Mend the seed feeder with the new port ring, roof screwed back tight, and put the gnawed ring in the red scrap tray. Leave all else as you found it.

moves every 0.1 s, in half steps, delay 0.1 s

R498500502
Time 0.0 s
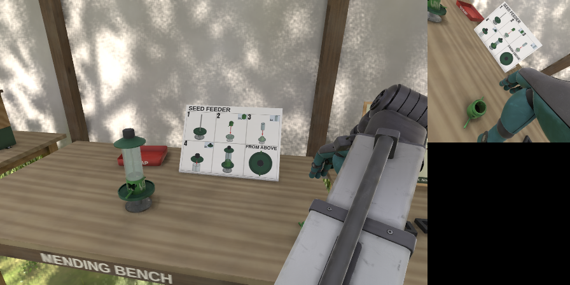C522 R563579370500600500479500598093t515490622i521603619m504605623r487605619l472601598e557541328

R498498502
R498492502e500492500
R498482502e500482500
R498474502e500472500
R500466502e502464498
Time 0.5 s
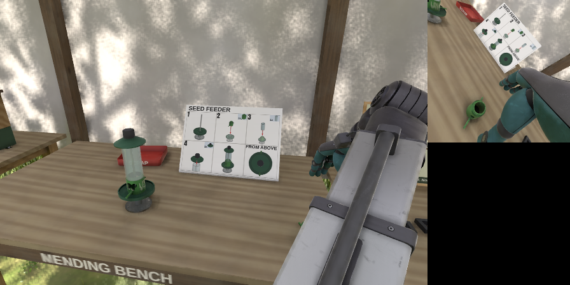C522 R563577370500600500479500598093t515490622i521603619m504605623r487605619l472601598e557539328

R500460502e500458500
R498452502e500452500
R498444502e498446502
R498448502e500448500
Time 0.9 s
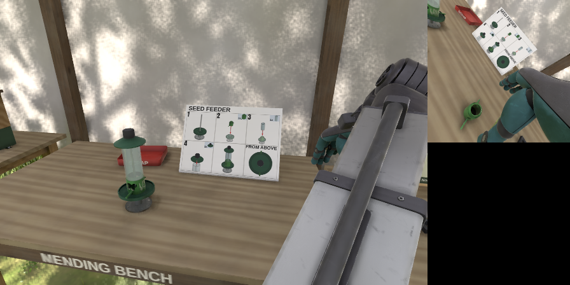C522 R563567370500600500479500598093t515490622i521603619m504605623r487605619l472601598e557527328

R498456502e500456500
R498460502e500460500
R498460502e500460500
R500460502e502460500
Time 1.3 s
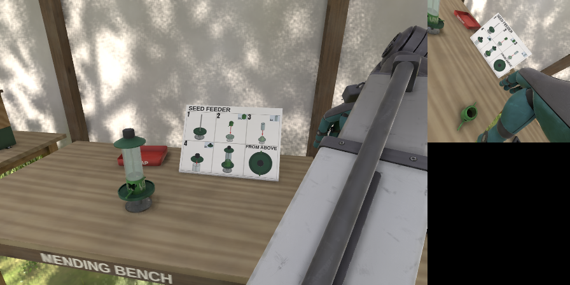C522 R563558370500600500479500598093t515490622i521603619m504605623r487605619l472601598e557520328

R500460502e502460500
R498460502e500460500
R498462502e498460500
R498460502e500458500
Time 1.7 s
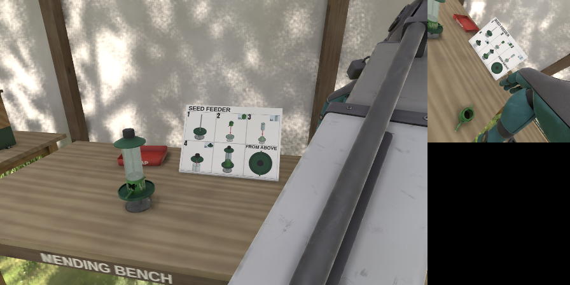C522 R563549370500600500479500598093t515490622i521603619m504605623r487605619l472601598e557511328

R498456502e500456500
R498454502e500454500
R498454502e500454500
R498456502e500456500
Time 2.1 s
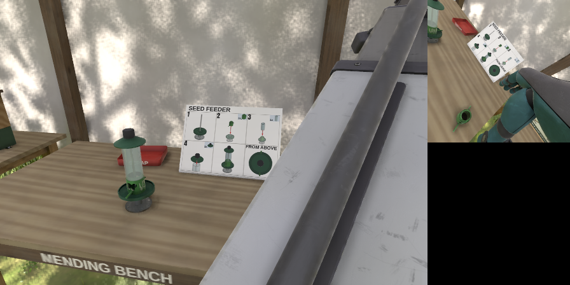C522 R563539370500600500479500598093t515490622i521603619m504605623r487605619l472601598e557501328

R498458502e500456500
R498458502e500456500
R498456502e500456500
R500454502e500454500
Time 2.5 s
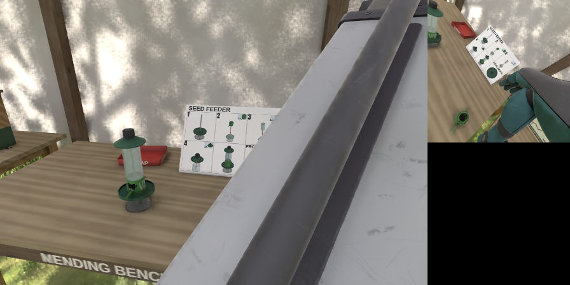C522 R563530370500600500479500598093t515490622i521603619m504605623r487605619l472601598e557492328

R500460502e502460500
R498462502e500462500
R498462502e500462500
R498460502e500460500
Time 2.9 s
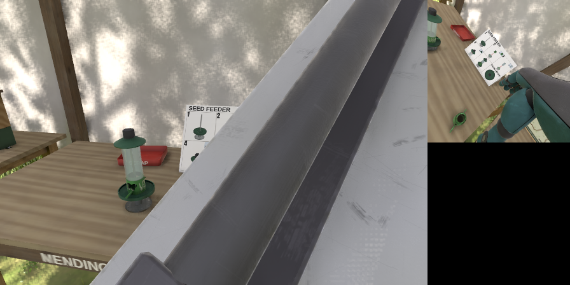C522 R563521370500600500479500598093t515490622i521603619m504605623r487605619l472601598e557483328

R498458502e500458500
R498462502e500460500
R499470504e500468500
R499478504e498476502
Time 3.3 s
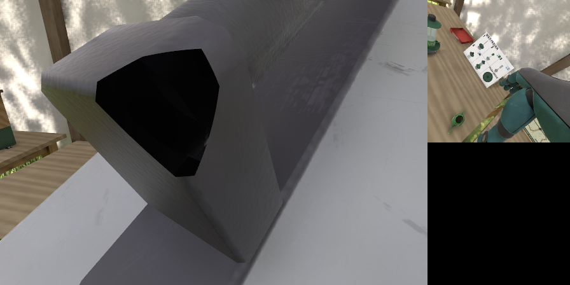C522 R563512370500600500479500598093t515490622i521603619m504605623r487605619l472601598e557474328

R498486502
hold
hold
hold
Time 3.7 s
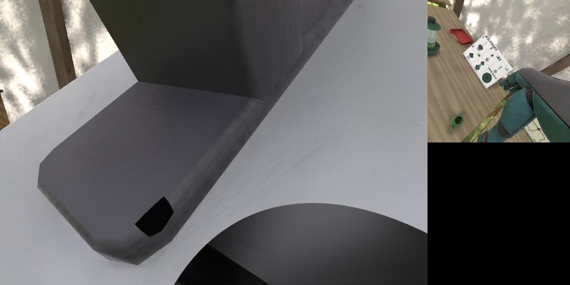C522 R563509370500600500479500598093t515490622i521603619m504605623r487605619l472601598e557471328

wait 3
Ri501500500r500490503l500497501
Ri502500500m501500500r500466500l501481506
Rm502500500r502438482l505453501
Rm502500500r503441465l509439479
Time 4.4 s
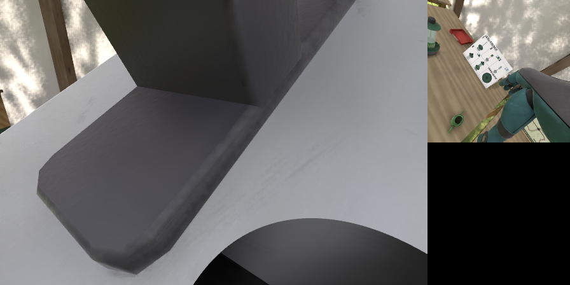C522 R563509370500600500479500598093t515490622i522603619m504605623r487594622l472596601e557471328

Ri501500500r504461459l509452470
Rr503485473l507476472
Rl503493486
Rr500499496
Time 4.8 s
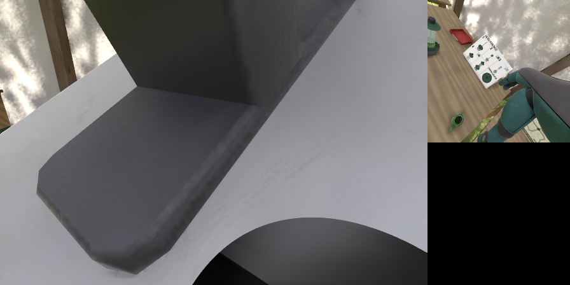C522 R563509370500600500479500598093t515490622i524603619m506605623r491533583l480534578e557471328

Rr500499498l501499497 B502502500
B505507500
B510514500
Rr500500499 B515520500
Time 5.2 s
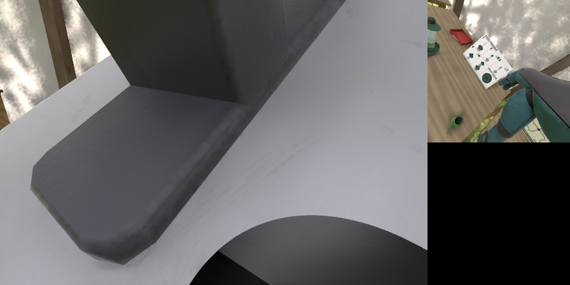C522 R562509371500600500479500598093t515490622i524603619m506605623r491531579l481532572e556471329

B519526501
B523532501
B527538500
B531543500
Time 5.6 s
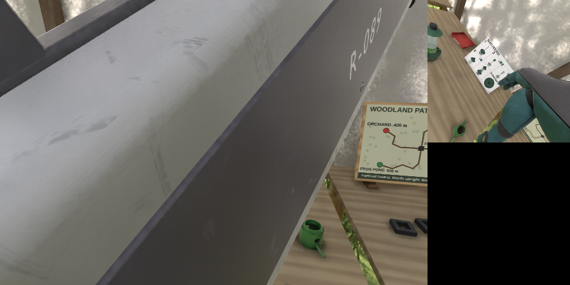C522 R549509377500600500479500598093t515490622i524603619m506605623r491531578l481532571e543471335

B534547501
B537550501
B539553501
B540556501
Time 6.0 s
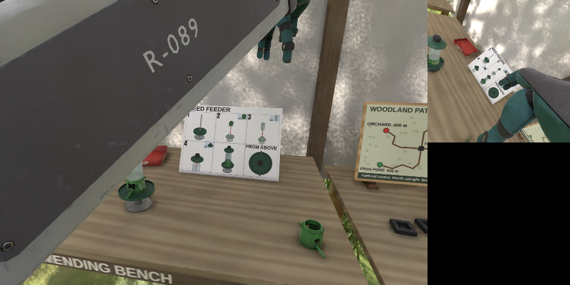C522 R526509387500600500479500598093t515490622i524603619m506605623r491531578l481532571e520471345

B541558500
B542558500
B543557501
B542557501
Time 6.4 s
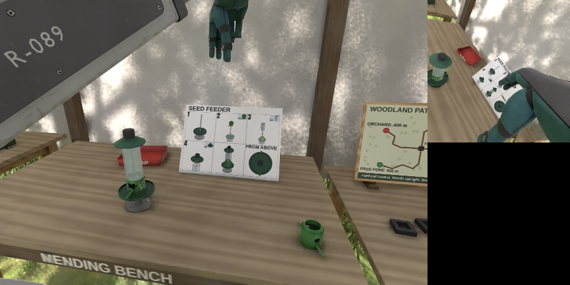C522 R498509399500600500479500598093t515490622i524603619m506605623r491531578l481532571e493471357

B540555501
B538553500
B536549500
B533546501
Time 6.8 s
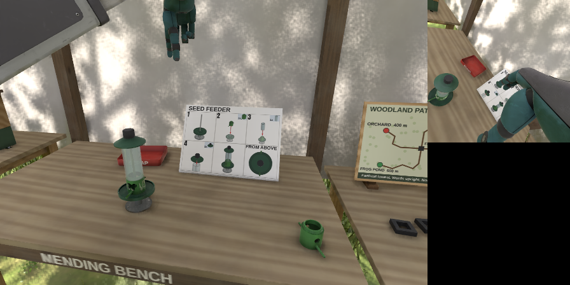C522 R470509411500600500479500598093t515490622i524603619m506605623r491531578l481532571e465471369

B529541501
B526536500
B522530500
B518524501
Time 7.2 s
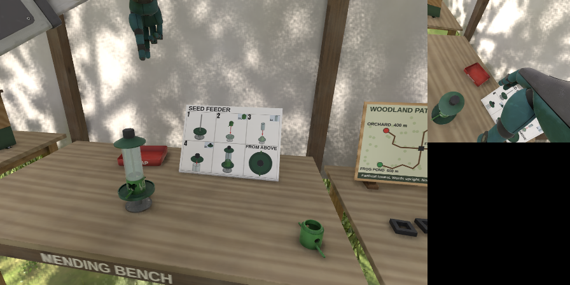C522 R450509420500600500478500598093t515490622i524603619m506605623r491531578l481532571e445471378

B513518501
B509512500
hold
hold
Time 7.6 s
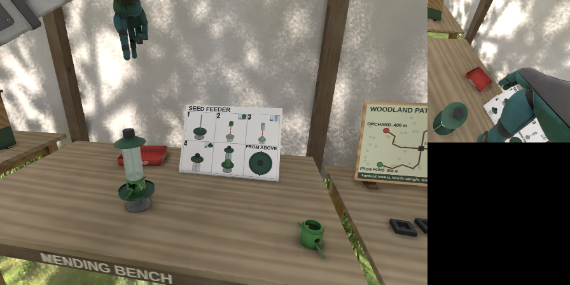C522 R440509424500600500478500598093t515490622i524603619m506605623r491531578l481532571e435471382

hold
hold
hold
R497510505500514498500t500502500i500499500m500499500
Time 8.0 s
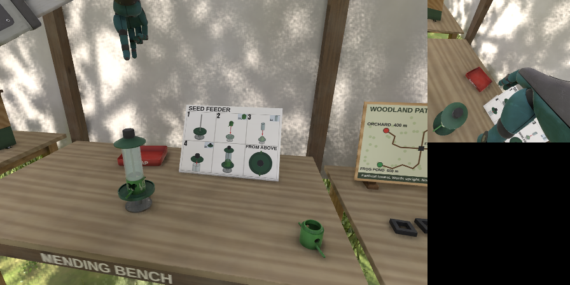C522 R440509424500600500478500598093t515490622i524603619m506605623r491531578l481532571e435471382

R495520507498530498500t500505500i500496501m500495500
R494528508498546498500t500508500i500493502m500492500
R492534508497556497500t500510500i500491503m500489500
R492536508497560495500t500511500i500491503m500489500
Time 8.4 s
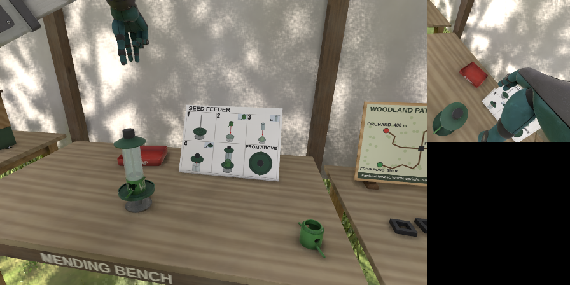C522 R440514425501600498504502600087t515496622i524598621m506599623r491531578l481532571e426476381

R492536510497560495500t500511500i500491502m500489500
R492538510497560497500t500511500i500491501m500489500
R492538510497560497500i500496501m500495500
R492538510497560495500t499500500i500495500m500496500
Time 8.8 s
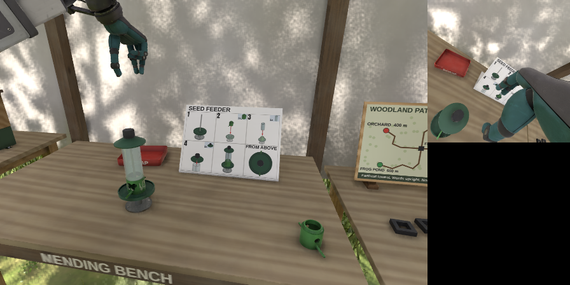C522 R438521426501600496542503591065t515508622i524588623m506587623r491531578l481532571e417481383

R492538510497560495500t500499500
R492538510495560497500t500499500
R492538512496560499500i500501500
R494538512496560499500t500507499i500497500m500496499r500500498l501500498
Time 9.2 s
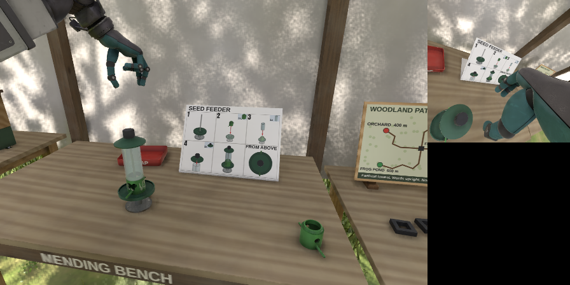C522 R437530428500600492581504559059t515510622i524583623m506583623r491531578l481532571e405489393

R494538510496558499500t500501500i500499500m501500500r500500499l501500500
R494536510494558501500t500504500i500498500m500498500l501500500
R494536510494560501500t500499500i500501500m500502500r500500501
R494538510494560501500t500499500
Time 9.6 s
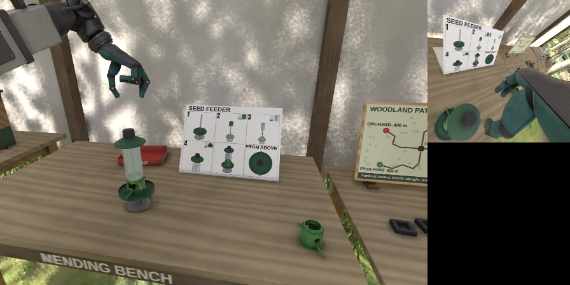C522 R436537429497599490597506524054t515513622i524582623m507582623r491531577l482532570e402493402

R496538509494560501500
R496538509494558501500
R494536510496556501500
R495528507496546501500
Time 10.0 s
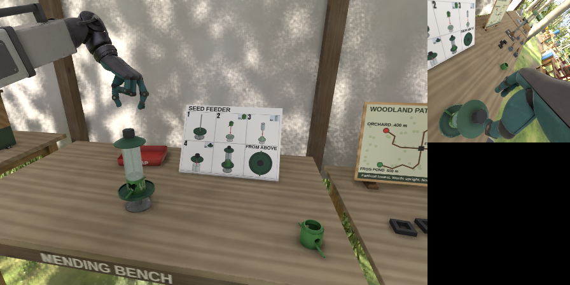C522 R434545430491599489597506479056t515512622i524583623m506583623r492531578l482532571e402499416

R497520505497532503500
R498510502498516502500
hold
R500500502500500500500
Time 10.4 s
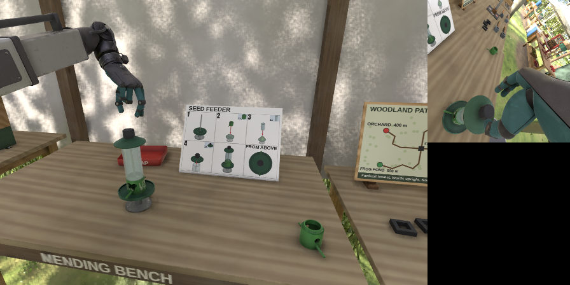C522 R434549431488599491589507454056t515512622i524583623m506583623r492531578l482532571e405503423

hold
R500502500500502500500
R498510490500508502500
R496522480501514504500t500501500i500499500m500499500
R494534473503520503500i500501500m500500501
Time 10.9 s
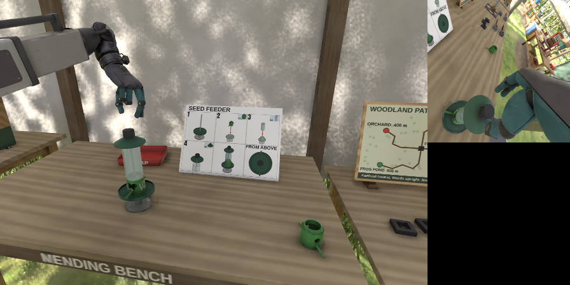C522 R433551430486599492587508451056t515512622i524583623m506583623r492531578l482532571e406504421

R494540473503520503500t501511499i500495500m500495500r500500498l501500499
R496540482500514502500t500501500i500499500m500499500r500500499l500501500
R498538492500506502500t500503500i500496500m500496500
R500534498i500497500m500495500
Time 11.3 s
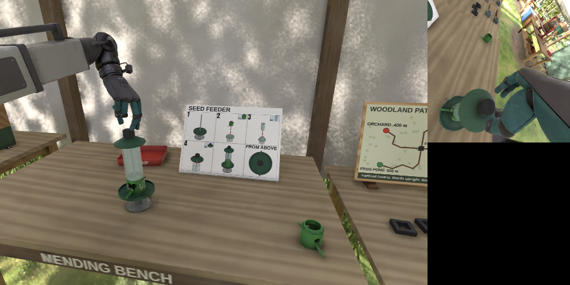C522 R432558425484599495580510441047t516518622i524580623m506580623r492531577l482532570e407510419

R500528500500502500500
R500518502t500502500i500496500m500495500
Rt500502500i500495500m500496500
Rt500503500
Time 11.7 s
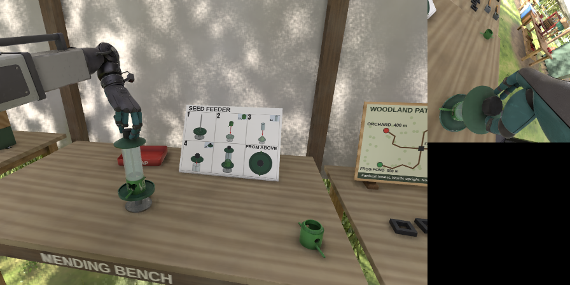C522 R432565425483598495579511440043t515518622i524576623m506575623r492531578l481533570e407515418

hold
Rt500504499i500497499m500498499l501500500
Rt500510498i499494499m500495499r500499497l501499497
Rt501516496i499490499m500491498r500499496l502499496
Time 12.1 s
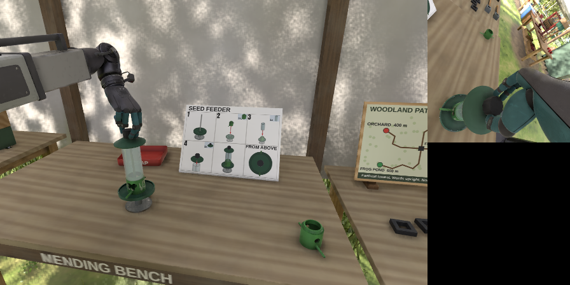C522 R432564425483598495579511440035t515521622i524571622m506571622r492531577l482532570e407515418

R499500504t501517496i499491499m500492498r500499496
Rt500500501i501505501m500505501r500501502l500501502
Ri501506500l500501504
Rt500498501i501507500m500508502
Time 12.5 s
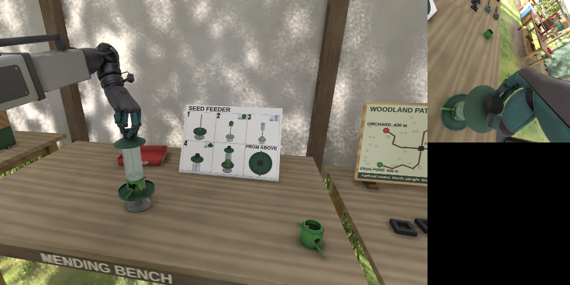C522 R432564425483598495579510440031t515523622i523569623m506568622r492531576l482532568e407515419

Ri500503500
R500500500t501502500i500496500m500496500
Ri500496500m500495500
Ri500495500m500494500
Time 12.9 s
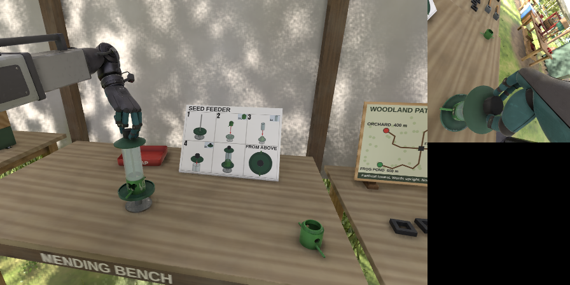C522 R432564425483598495579511440035t515521622i524572623m506571623r492532578l482532570e407515418

Ri500496500m500495500
R500500502i500496500m500495500
Ri500495500m500495500
Ri500495500m500495500
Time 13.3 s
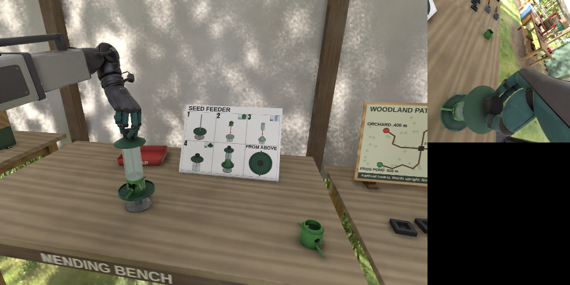C522 R432564425483598495579511440030t515521623i524567623m506565623r492532578l482532570e407515418

Ri499500500m500495500
Rt501511497i499495499m500496498
Rt502527491i498488497m499489495r500499496l501499498
Rt504539484i497480494m499483491l501499496
Rt504531488i498484495m499486493r500499496l502499496
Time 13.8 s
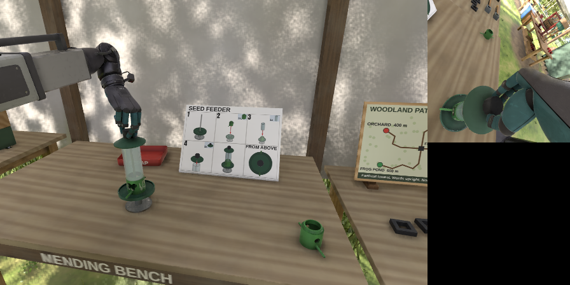C522 R432564425483598495579510440025t514523622i524566623m506562623r492531577l482532569e407515418

Rt504531488i498483495m500486493r500499496l502500496
Rr500499496l502500496
R500500502500496500500r500499496l501499496
R501498504500488500500t504533487i497482495m499485493r500499496l501499496
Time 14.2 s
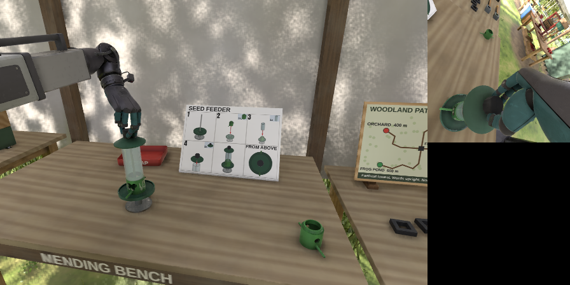C522 R432564425483599495580510440024t515524622i524565623m506561622r492530572l483531564e407515418

R501498504500480500500t505536484i496480494m499483492r500499496l500499496
R501500506500472500500t505540481i496477493m499481490r500499496
R501500506500466500500t504541480i497476492r500499496l500500498
R502500508500464500500t502541480m497481490r500500496l501501498
